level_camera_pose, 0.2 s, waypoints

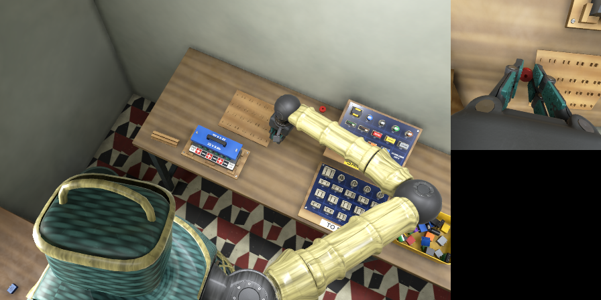R 215 1399 582, 0 100 0, -79 0 61, 21. Base. Camera 2269, 1 94 35, 100 -1 0
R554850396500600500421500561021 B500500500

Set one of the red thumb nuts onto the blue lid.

R548846393500600500412500547000
